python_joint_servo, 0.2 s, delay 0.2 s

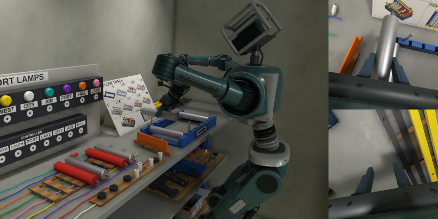R joints 107 54 -116 45 -75 89 -76, 528 -550 971, 0 0 -100, 90 -43 0, 44. L joints 114 32 -112 128 -114 70 93, 436 79 967, 54 -8 -84, -15 -99 -1, 37. Torso joints 355. Base. Camera -70 1342 1365, 35 -90 -27, -93 -37 4
right.servo_j([1.873, 0.950, -2.023, 0.789, -1.306, 1.554, -1.329])
right.gripper.move(0.044)
left.servo_j([1.990, 0.566, -1.957, 2.231, -1.992, 1.219, 1.623])
left.gripper.move(0.037)
torso.move(0.355)
base.move(0.000, 0.000, 0.000)

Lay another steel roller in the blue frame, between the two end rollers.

right.servo_j([1.872, 0.951, -2.023, 0.790, -1.306, 1.553, -1.329])
left.servo_j([1.953, 0.211, -1.858, 2.093, -1.935, 1.315, 1.815])
left.gripper.move(0.024)
